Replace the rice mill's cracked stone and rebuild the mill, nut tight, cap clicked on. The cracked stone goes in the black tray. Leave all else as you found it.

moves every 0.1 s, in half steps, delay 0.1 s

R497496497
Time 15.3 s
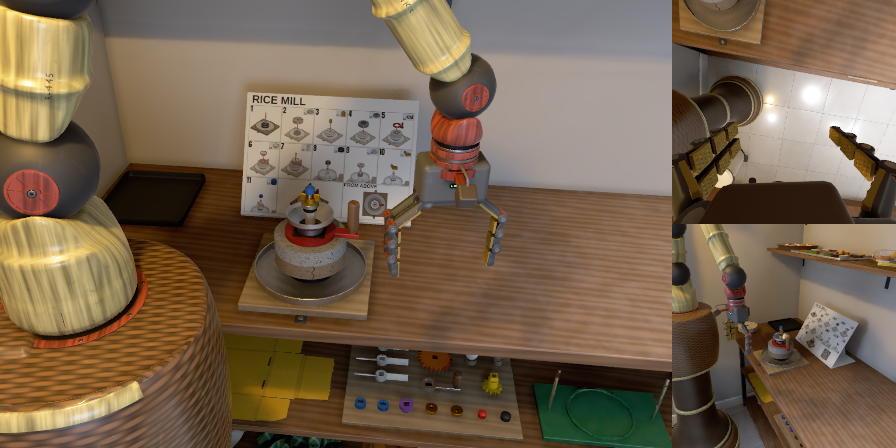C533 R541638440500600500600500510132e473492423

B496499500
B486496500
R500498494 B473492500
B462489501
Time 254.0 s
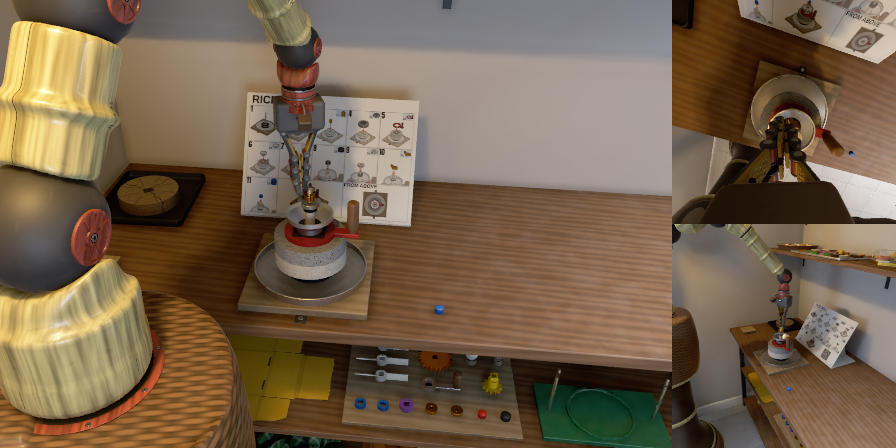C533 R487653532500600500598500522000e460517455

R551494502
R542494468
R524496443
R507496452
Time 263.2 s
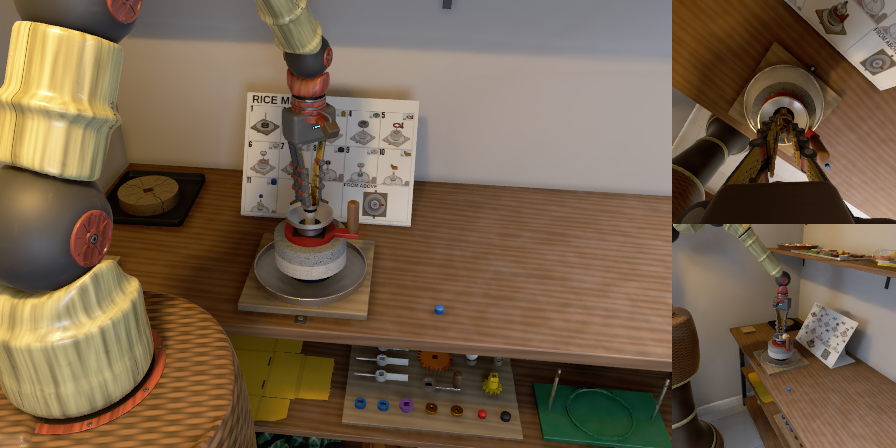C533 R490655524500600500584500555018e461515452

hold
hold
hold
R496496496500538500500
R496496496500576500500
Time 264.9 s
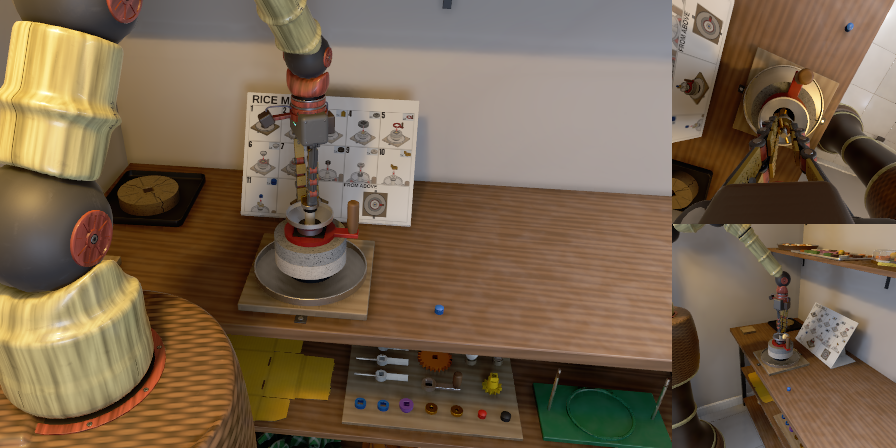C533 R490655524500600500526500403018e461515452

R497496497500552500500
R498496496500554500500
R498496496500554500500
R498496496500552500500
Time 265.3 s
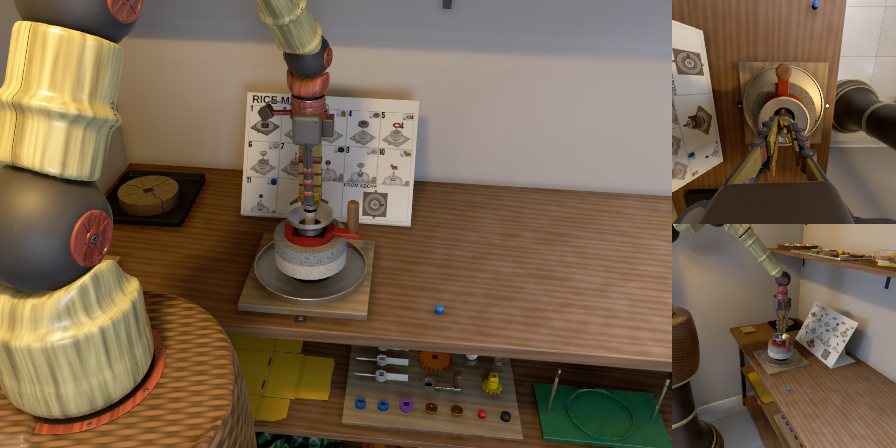C533 R490655524500600500482500402018e461515452

R498496496500552500500
R498496496500552500500
R498496496500552500500
R498496496499552499500
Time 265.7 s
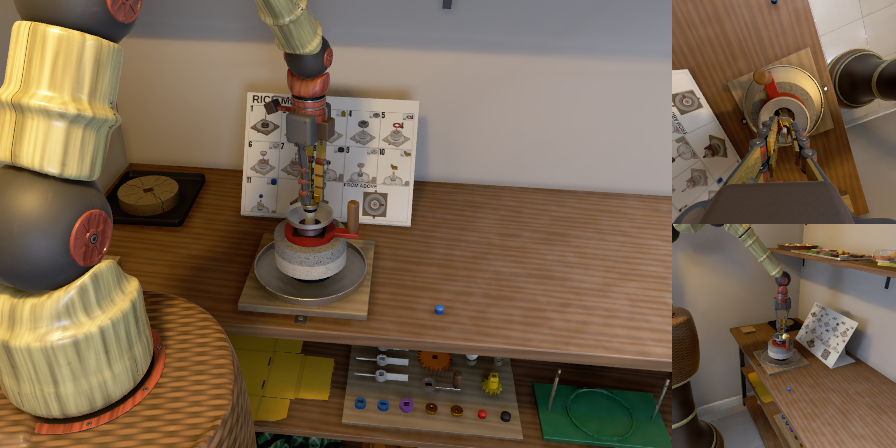C533 R490655524499600500447500415018e461515452

R498496496499552499500
R498496496500552500500
R498496496500554500500
R497496494500554500500
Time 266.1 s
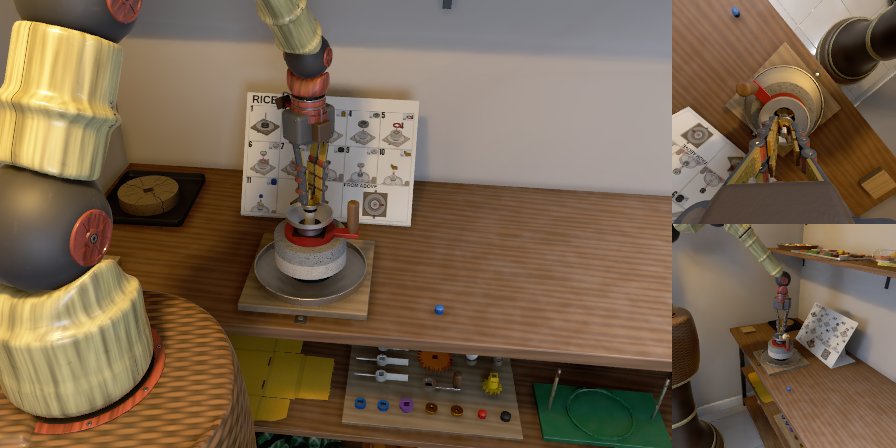C533 R490655524499600500420500441018e461515452

R497496494499554499500
R497496494499552499500
R497496494500540500500
R497496497500500500500
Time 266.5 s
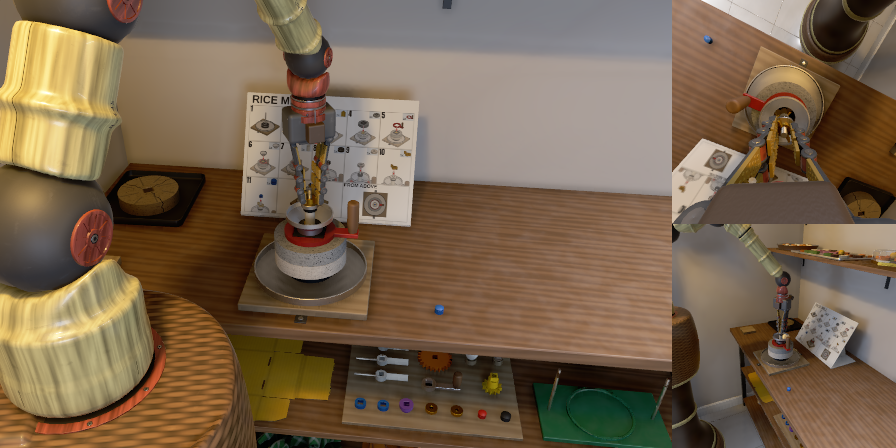C533 R490655524500600500404500473018e461515452

hold
hold
hold
hold
R497496497500498500530
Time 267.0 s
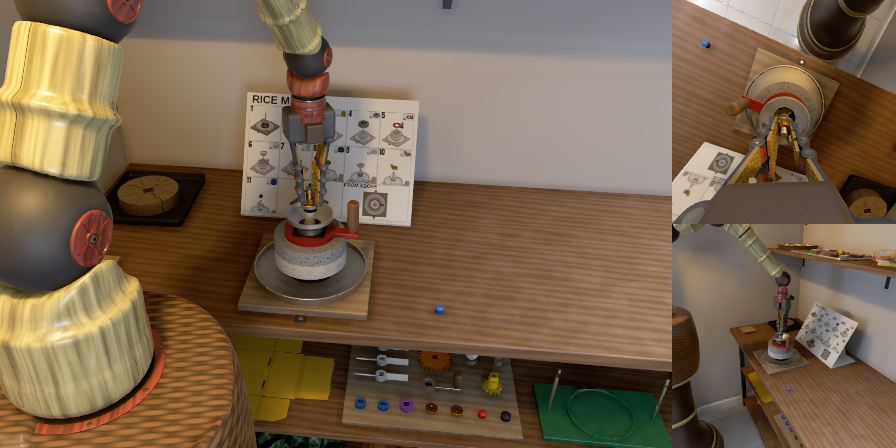C533 R490655524500600500405500470018e461515452

hold
hold
hold
hold
hold
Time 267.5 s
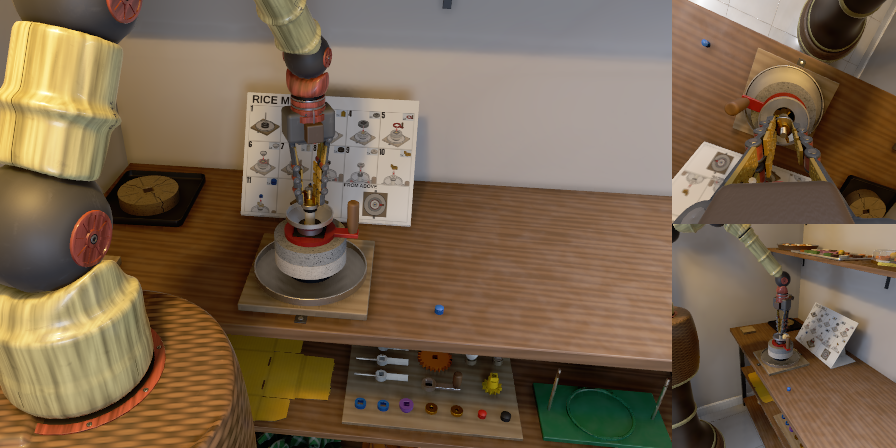C533 R490655524500600500405500469033e461515452

hold
hold
hold
R500482497
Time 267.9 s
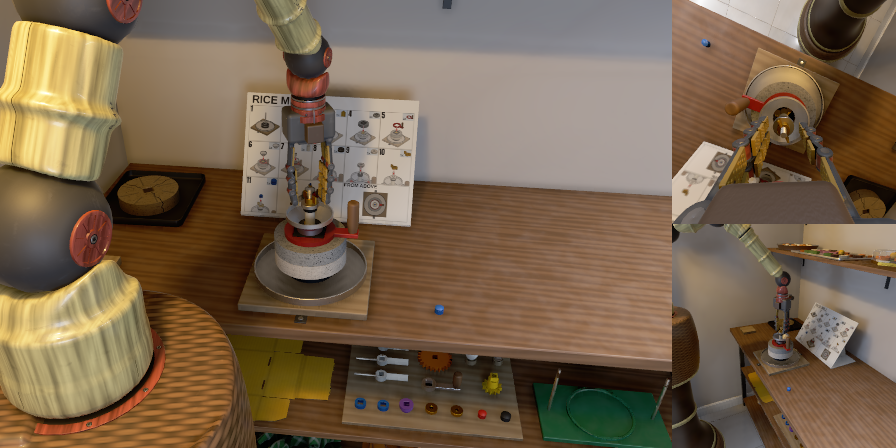C533 R490655524500600500405500469048e461515452

R500460497500500500492
R508438494
R522426485500502500500
R549440475
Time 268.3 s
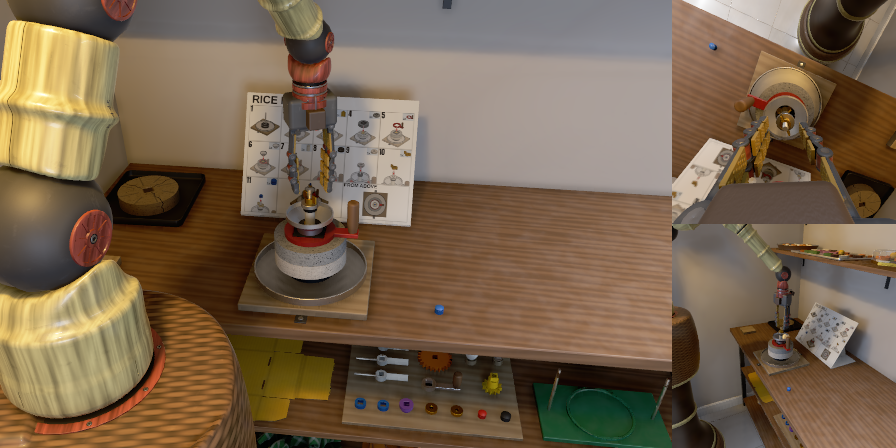C533 R491647524500600500405500469048e461511449

R576468464500502500500
R592494458500504500500
R597502457
R595502456499504499500
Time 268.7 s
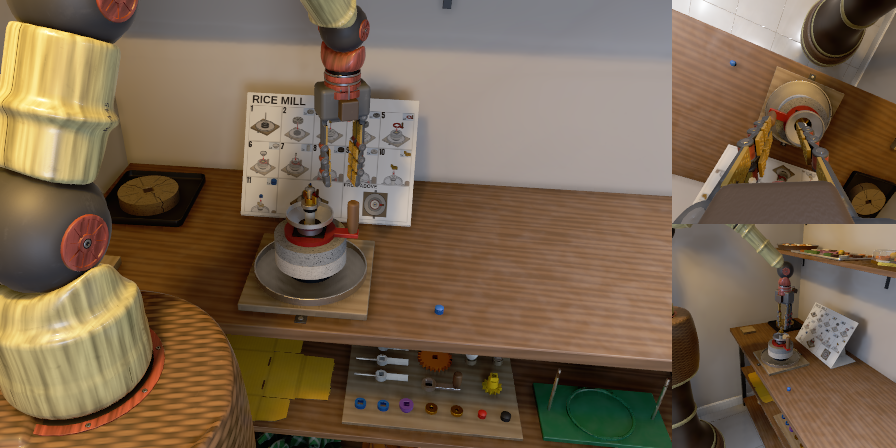C533 R511642516499600500404499472040e469508443

R591502454
R590506456500504497500
R590514456
R588528457
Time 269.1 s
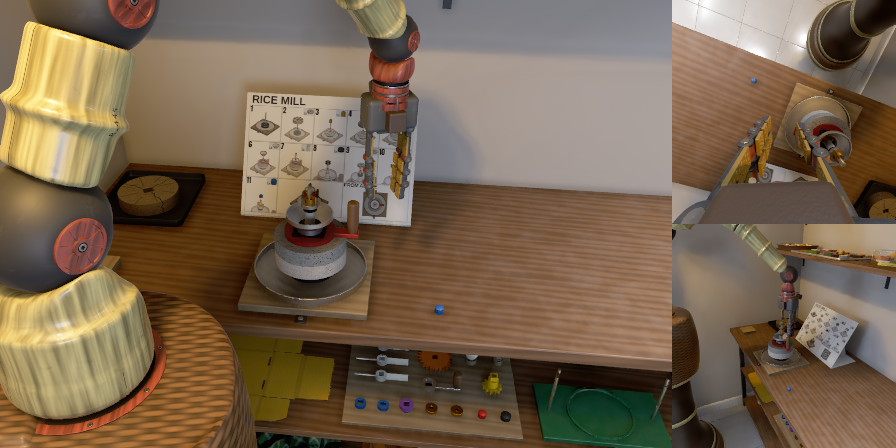C533 R528643508500600500403500474040e477510440

R584542459499504499500
R574556463
R564568468
R552580472501502499500
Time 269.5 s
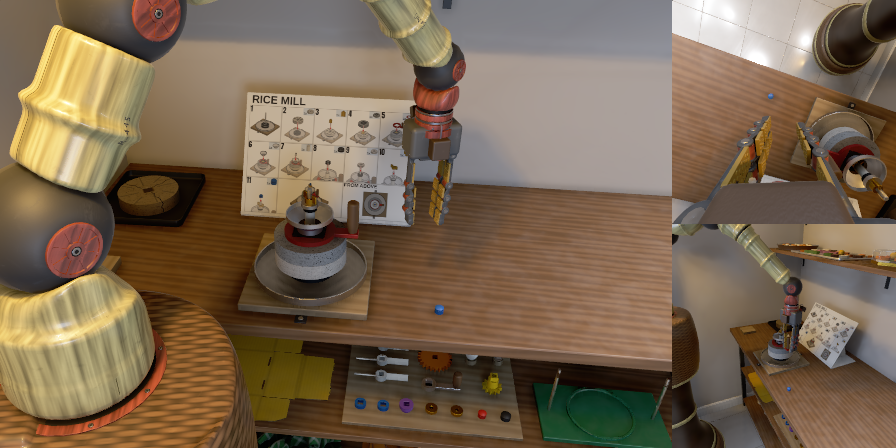C533 R547656499499600499403499476040e491521440

R541586478
R531594482
R521598487
R511596491
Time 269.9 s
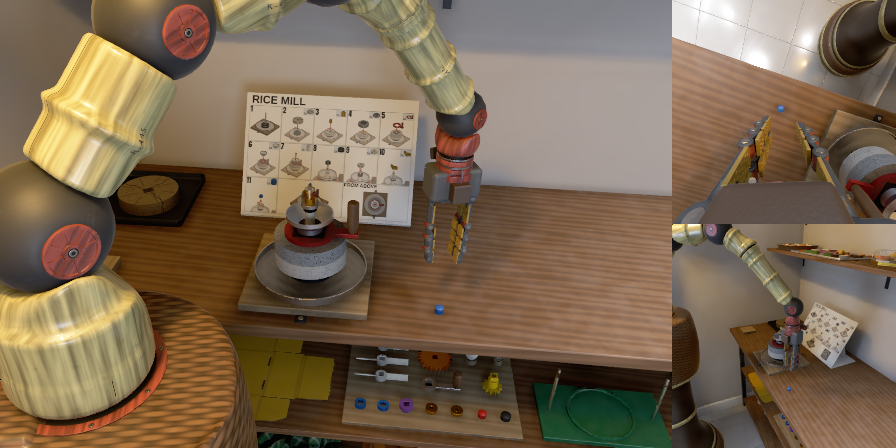C533 R555676496499600500403499476040e500535442

R504590496
R500574497
R497552497
R497526500
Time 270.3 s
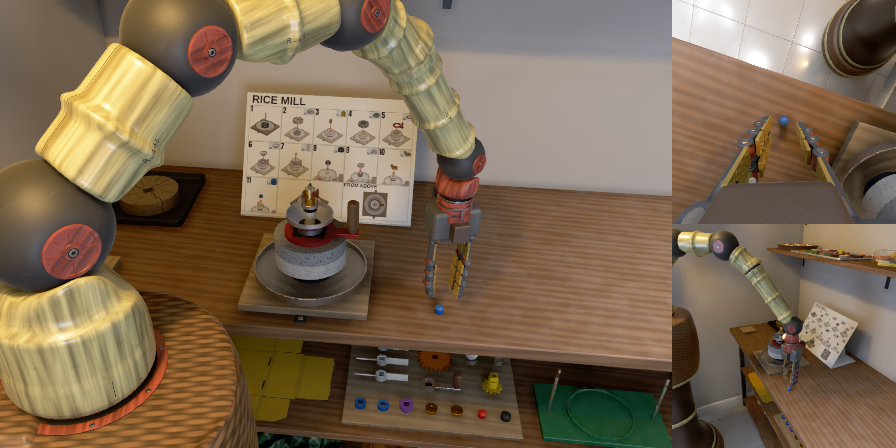C533 R556692495499600500403499477040e503547445

hold
R496498499
hold
hold
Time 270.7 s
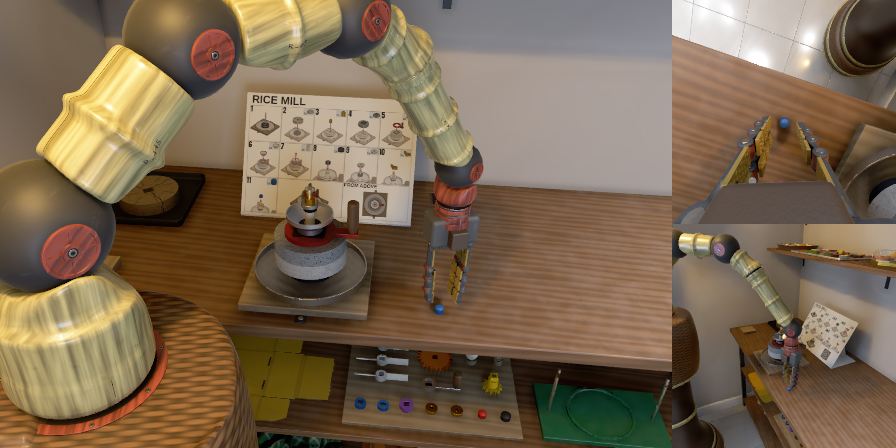C533 R556694495500600500403500476040e503548445

hold
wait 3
R499508499500502500500
R499522499
R496530499
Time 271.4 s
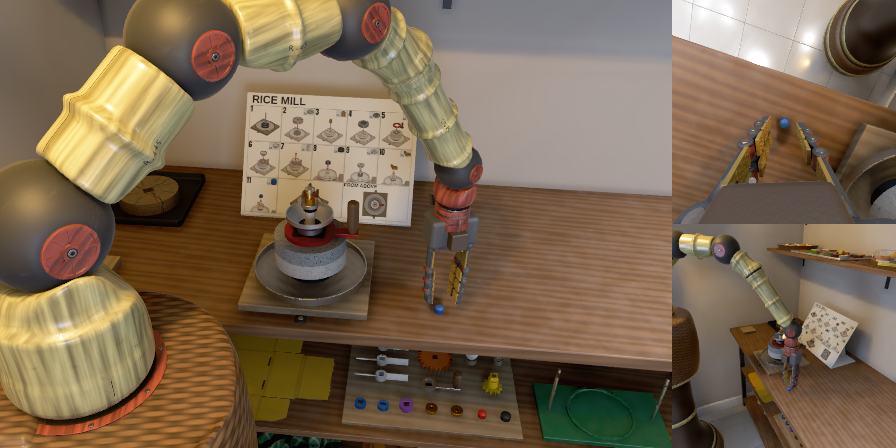C533 R556696495500600500403500477040e504550446

R497526500
R499520499
R498516496
R497508497
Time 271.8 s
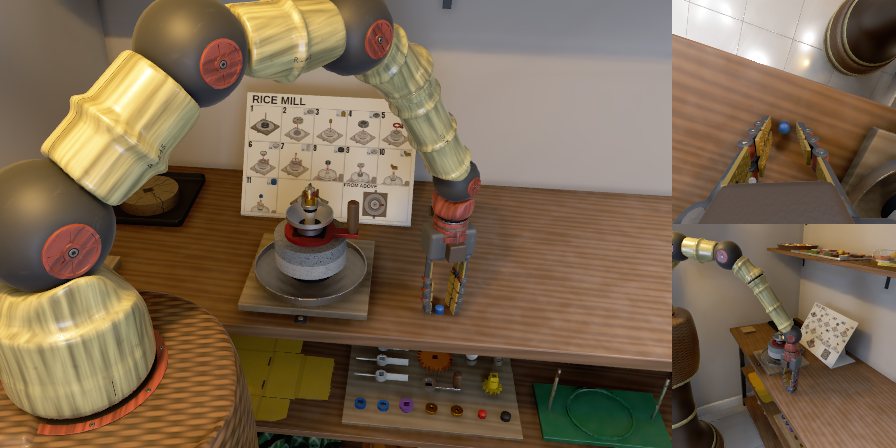C533 R556702495500600500403500477040e505554447

hold
hold
R498496496500500500460
hold
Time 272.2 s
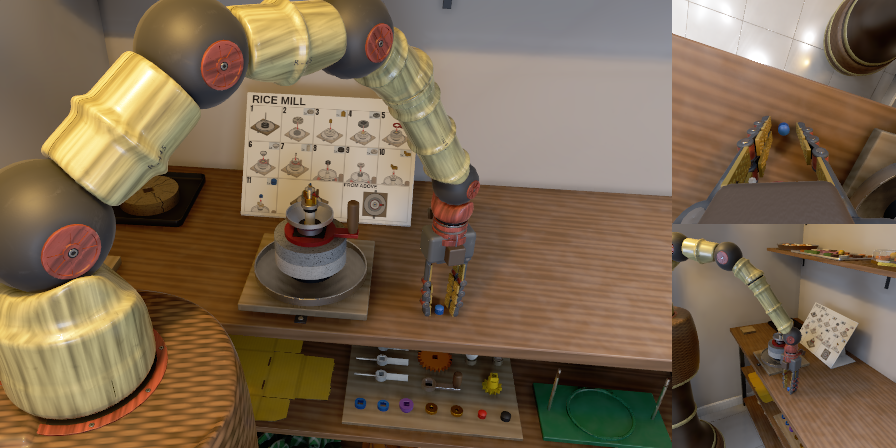C533 R556702495500600500403500477040e505555447

R499496499
hold
hold
hold
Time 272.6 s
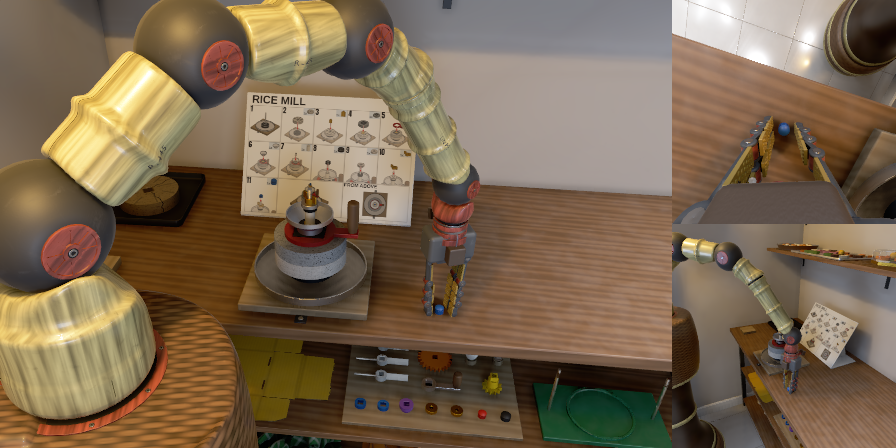C533 R556703496500600500403500477026e505555447

hold
hold
hold
hold
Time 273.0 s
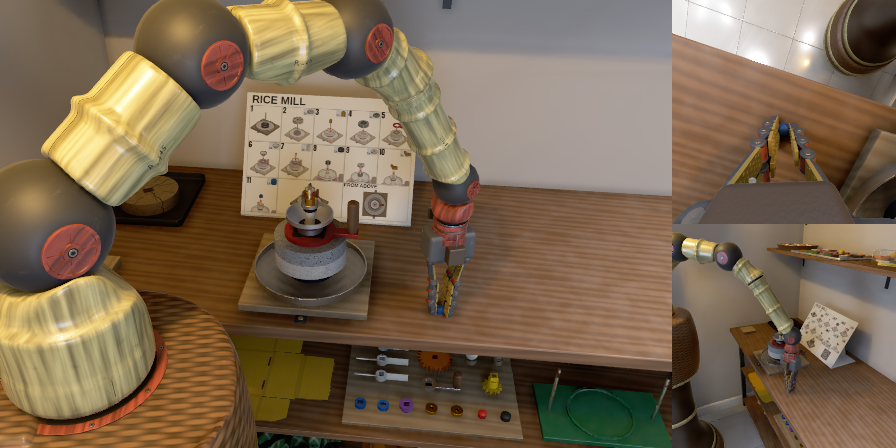C533 R556703496500600500403500477016e505555447

hold
hold
R498472496
R497444497
R497412500501500499500
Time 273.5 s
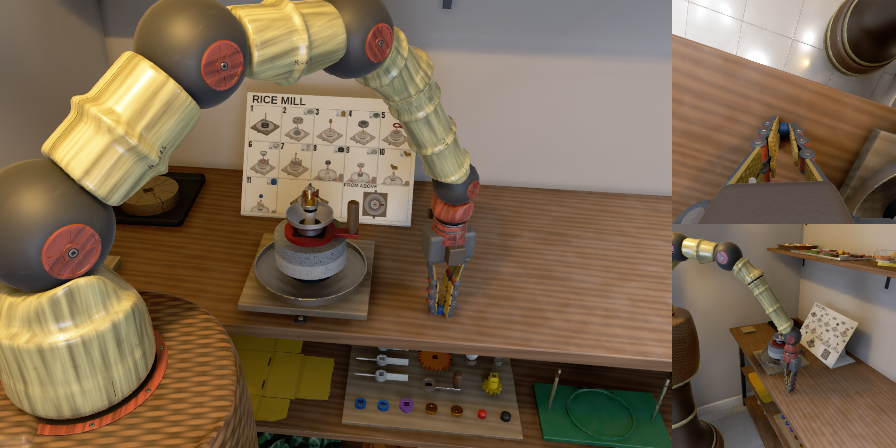C533 R556700495500600500403500477015e504550446

R493396499
R490386502
R485386505
R476388508
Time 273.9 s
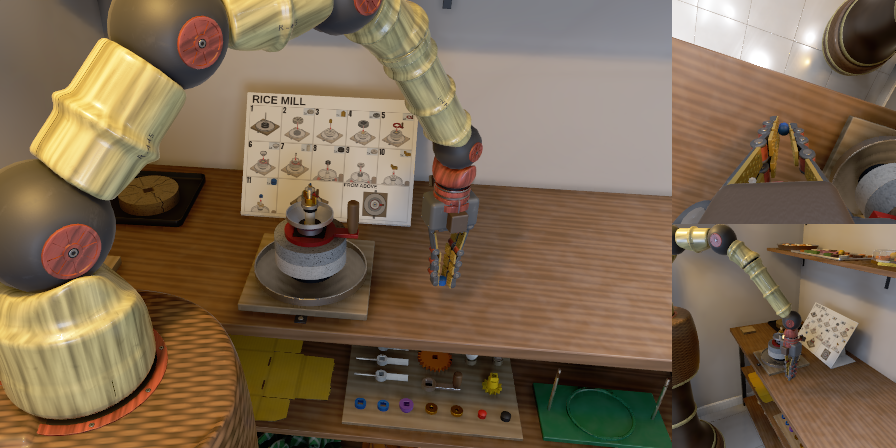C533 R554678496501600501403501477015e498534442

R469390512
R458394515
R445400520
R431412525
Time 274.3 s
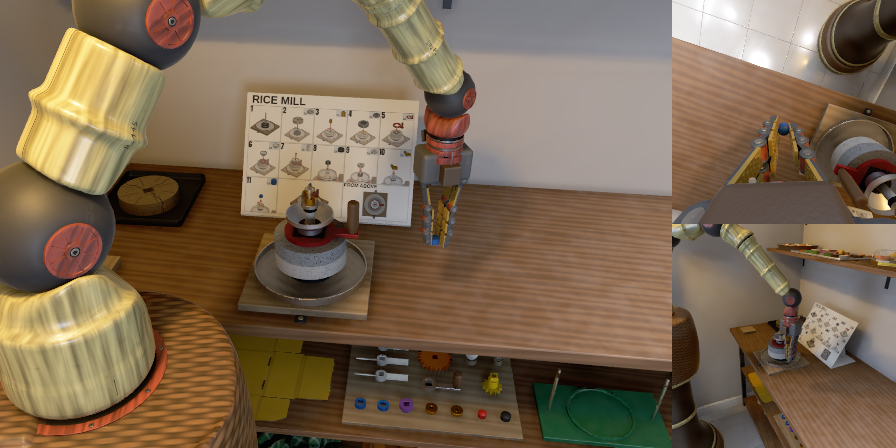C533 R548659498501600501403501477015e492522440

R420426531
R409444534
R402460536
R398478537
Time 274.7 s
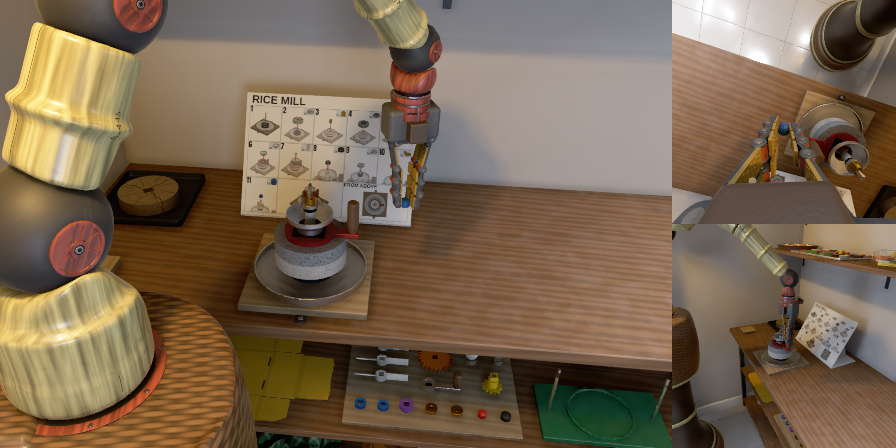C533 R530643506501600500403501477015e477509439

R396488539
R396494539
R395496538
R399500536
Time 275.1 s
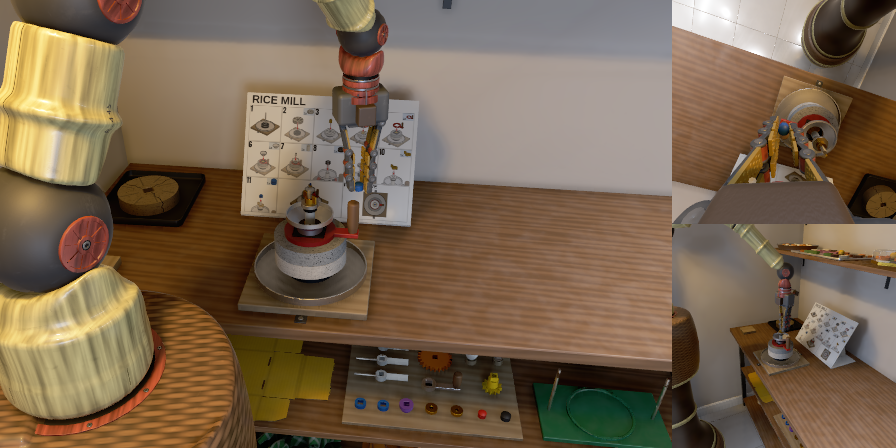C533 R508641514501600500403501477015e466507443

R407506533
R434516523
R465522511
R487516502
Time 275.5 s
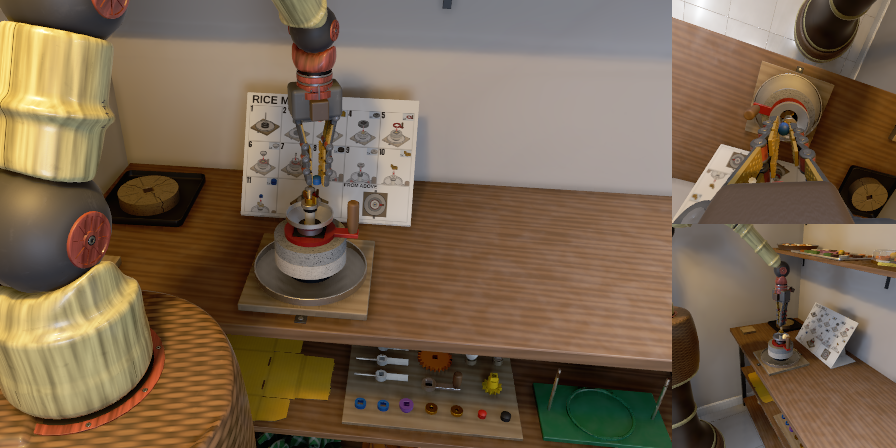C533 R492644521501600500403501477015e460508446

hold
hold
hold
hold
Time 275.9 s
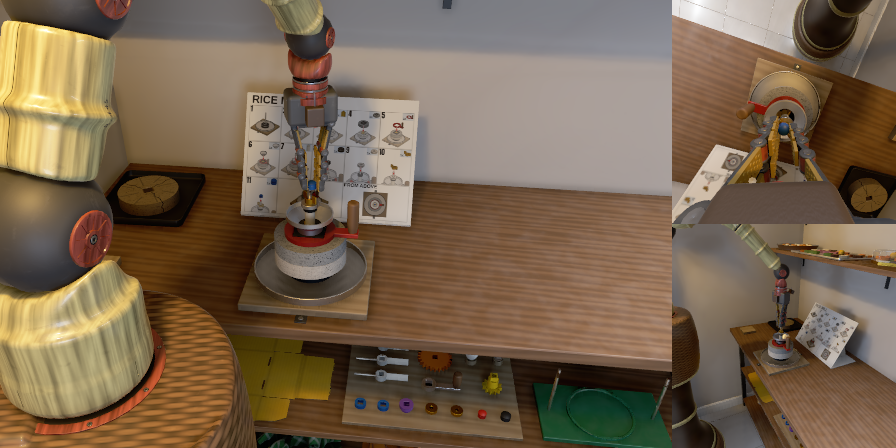C533 R491646521500600500403500477015e460509447

hold
hold
hold
hold
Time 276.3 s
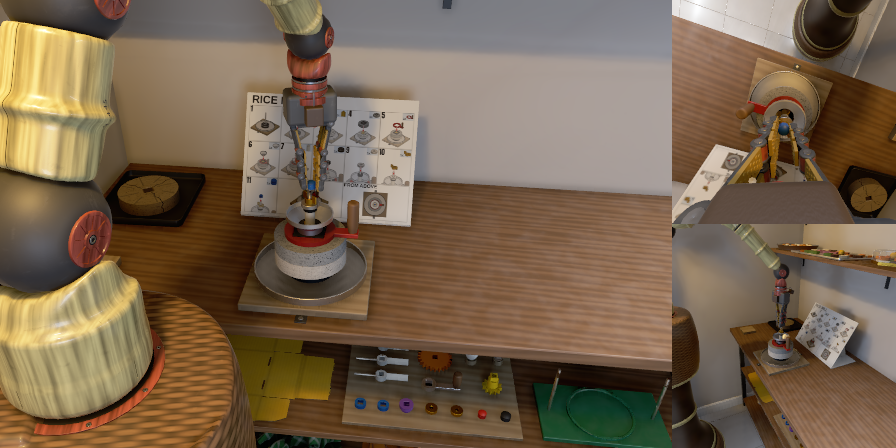C533 R491646521500600500403500477015e460509447

R497496500
R496498504
R493500507
R495500509
R495500509
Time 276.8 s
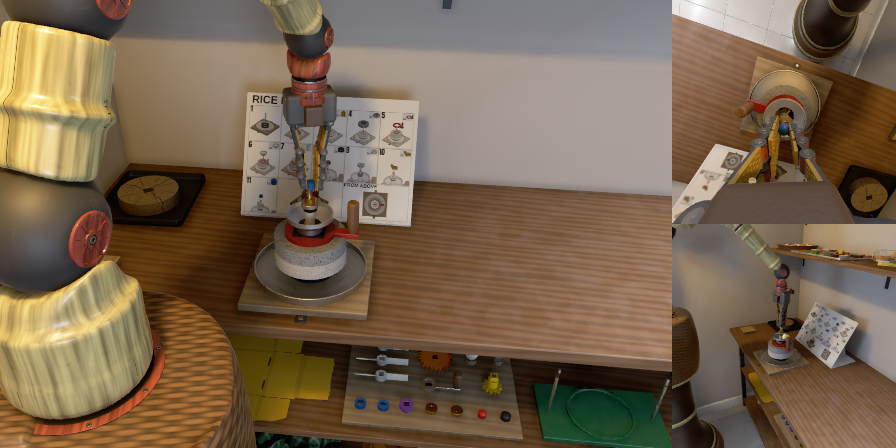C533 R490646523500600500403500477015e460510448

R497502506
R497506503
R497506500
R497508497
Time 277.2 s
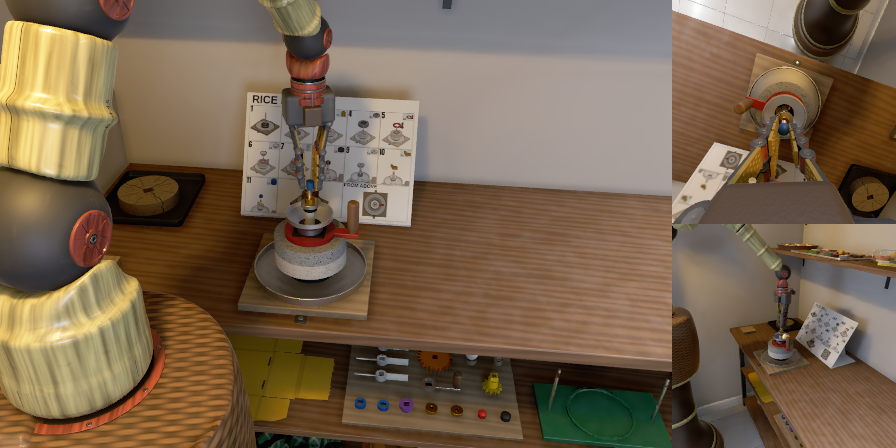C533 R490648524500600500403500477015e460511449

R497506497
hold
hold
hold
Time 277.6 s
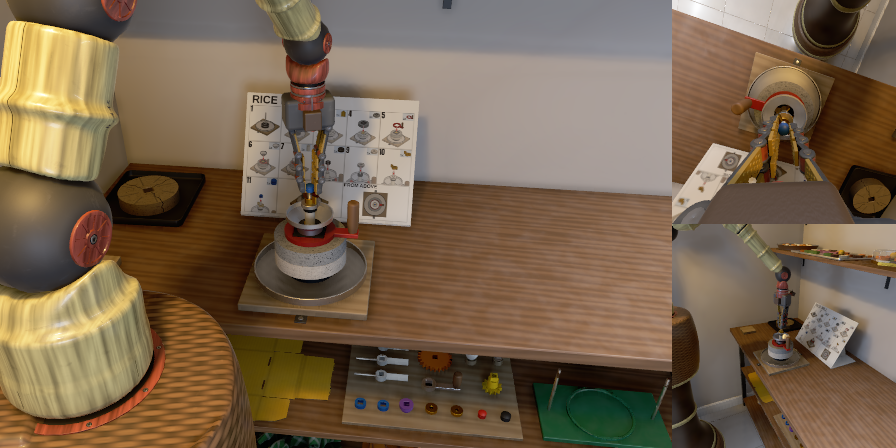C533 R490649524500600500403500477015e460512450

R499498499
R499502499
R499506499
R499508499
R497510497
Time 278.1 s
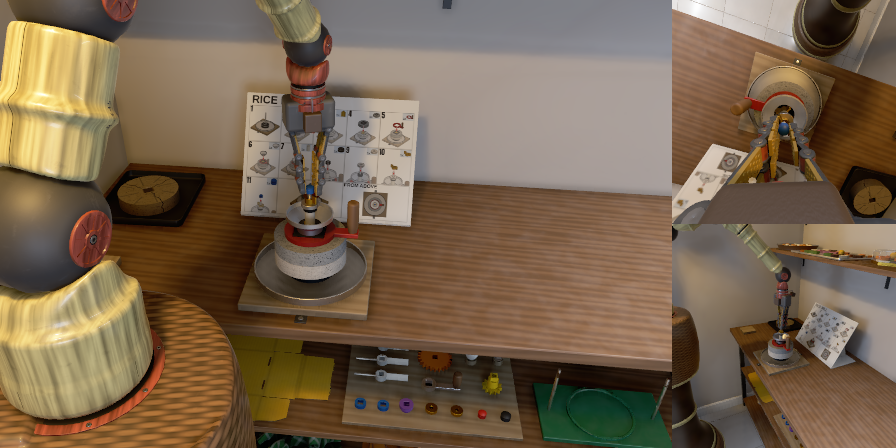C533 R490650524500600500403500477015e460512450

R497512497
hold
hold
R499498499
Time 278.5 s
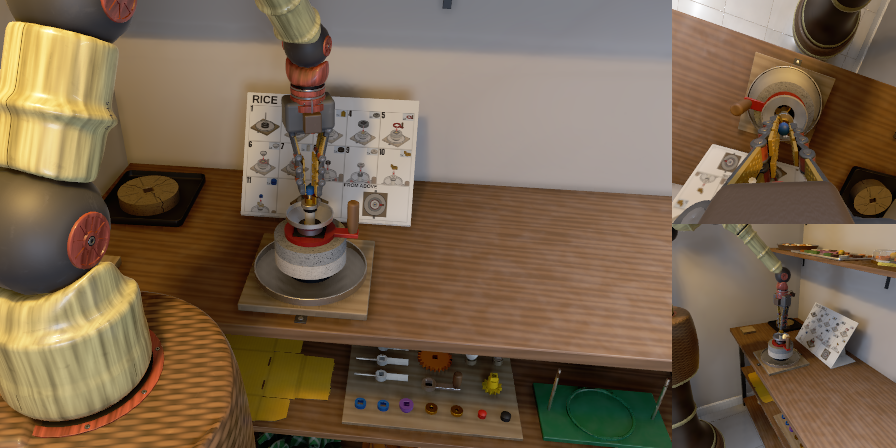C533 R490650524500600500403500477015e461513451

hold
hold
hold
R498496496500500500500
hold
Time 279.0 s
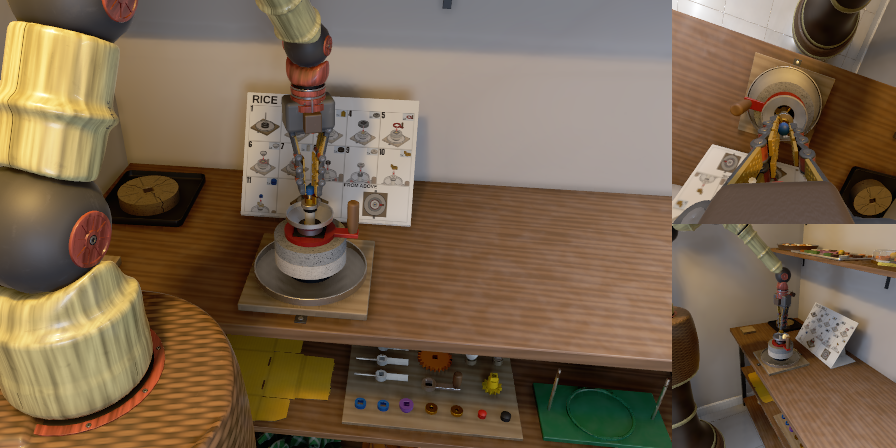C533 R490650524500600500403500477015e460513450

hold
hold
R497496497500500500524
hold
hold
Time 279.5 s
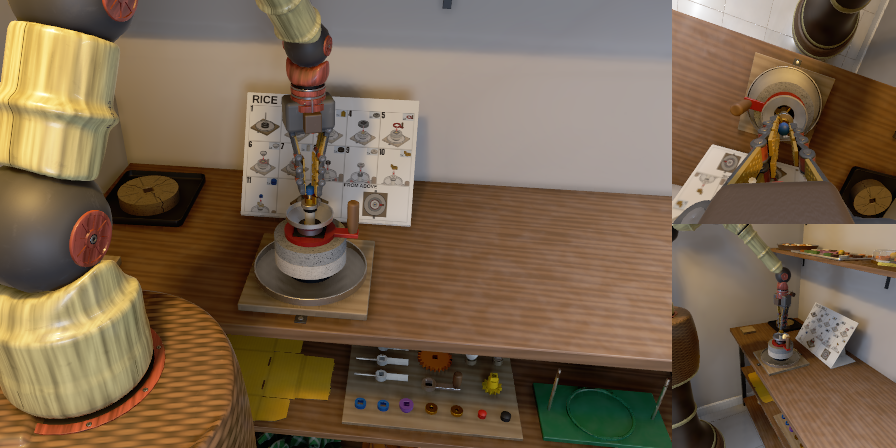C533 R490650524500600500403500477015e460512450

hold
hold
hold
hold
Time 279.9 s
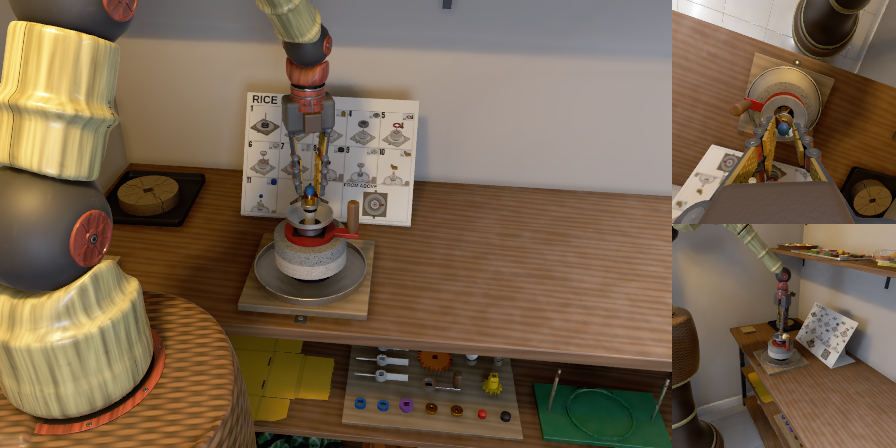C533 R490650524500600499403500477035e460512450

hold
R498494496500500500520
R499482499501500499500
R499466499
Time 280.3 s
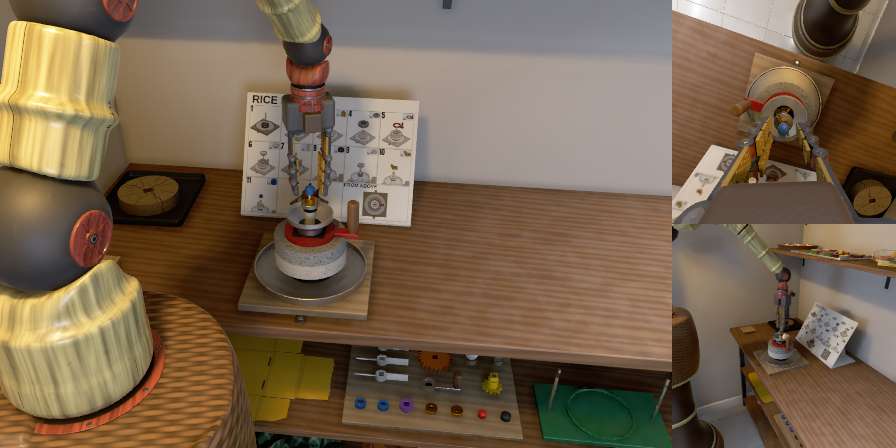C533 R490650524500600499403500477040e460512450

R496436493
R493412485
R485402464
R476412441
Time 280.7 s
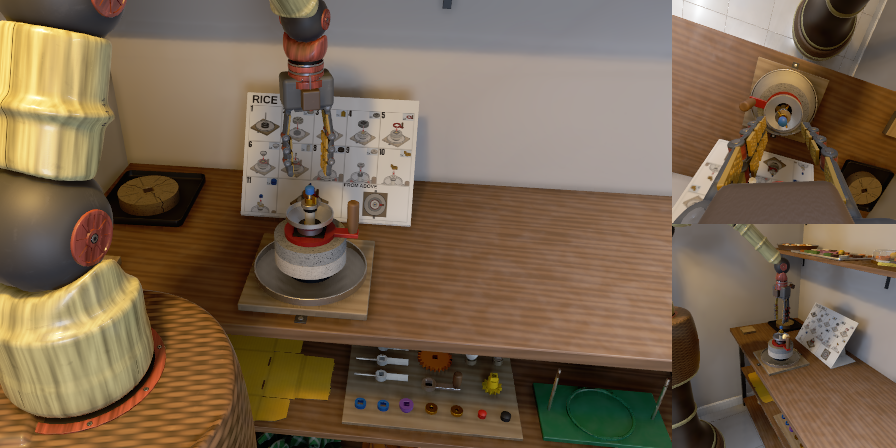C533 R489636523501600500403501477059e458505445

R470428427
R469442423
R473460435
R481474454
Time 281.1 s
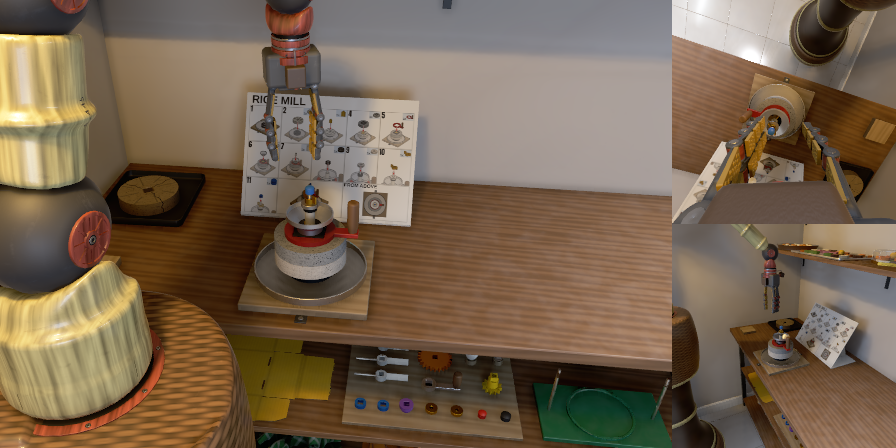C533 R483622506501600501403501477060e451491427

R488488475
hold
hold
R500498497
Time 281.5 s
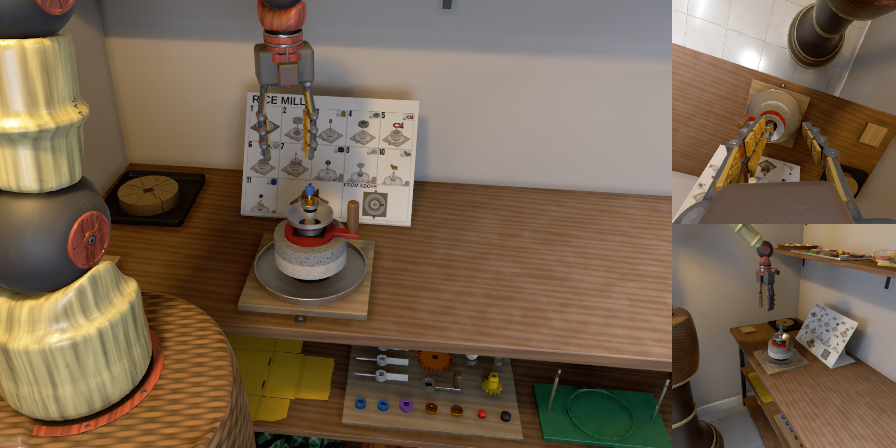C533 R482621504501600500403501477060e450490424

hold
hold
hold
R498496496
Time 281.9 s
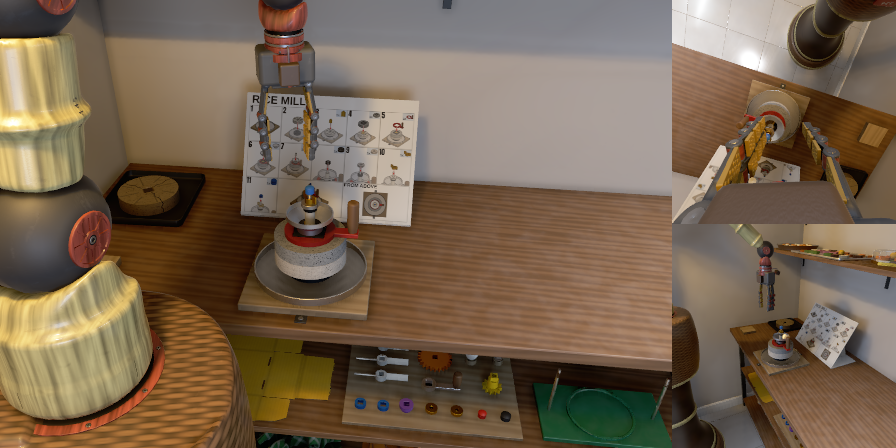C533 R482621503500600500403500477060e450490424

hold
hold
hold
hold
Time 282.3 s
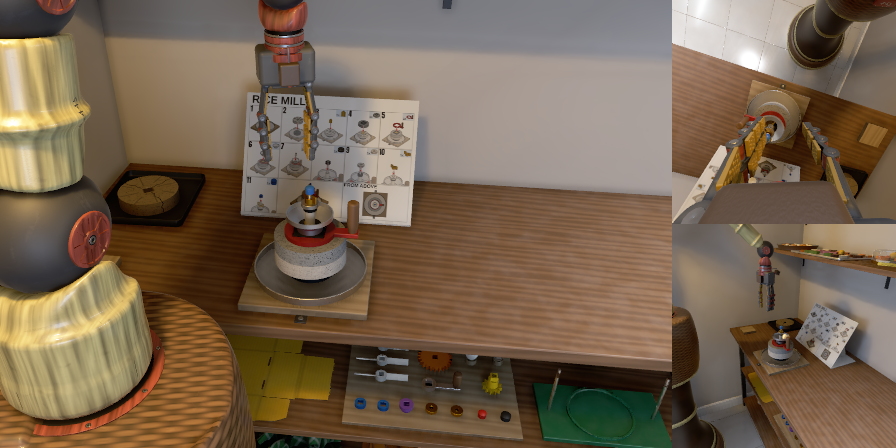C533 R482621503500600500403500477060e450490424

hold
hold
hold
hold
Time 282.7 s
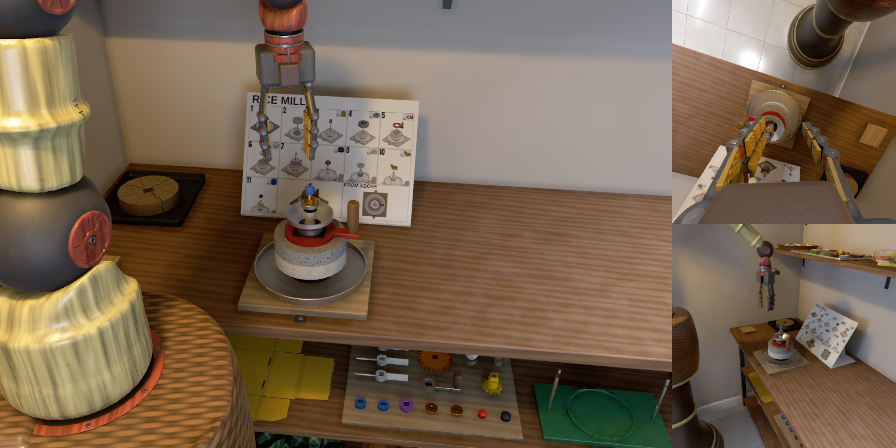C533 R482621503500600500403500477060e450490424

done
